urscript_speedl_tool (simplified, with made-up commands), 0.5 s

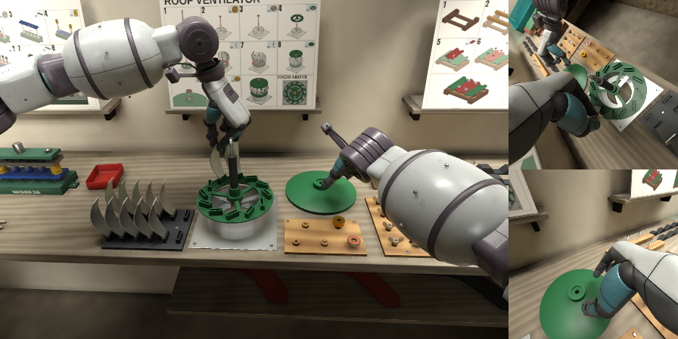R 206 506 724, -35 84 41, 75 0 66, 38, tips 21 18 153, 21 98 154, 8 54 93. L -98 395 723, -33 91 25, -89 -39 24, 0, tips 21 -45 153, 25 -64 155, 9 -56 78. Base. Camera 574, -2 55 84, 100 3 0

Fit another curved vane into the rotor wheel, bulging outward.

right: speedl(in_tool([0.000, 0.000, 0.000, 0.00, 0.00, 0.00]), a=5)
right: rq_move(173)
right: set_thumb([0.000, 0.000, 0.000])
right: set_index([0.000, 0.000, 0.000])
right: set_middle([0.000, 0.000, 0.000])
left: speedl(in_tool([0.000, 0.010, -0.048, 0.00, 0.01, -0.02]), a=5)
left: rq_move(239)
left: set_thumb([0.001, 0.015, 0.002])
left: set_index([-0.001, -0.015, -0.002])
left: set_middle([0.000, 0.003, 0.022])
set_base([0.000, 0.000, 0.000])
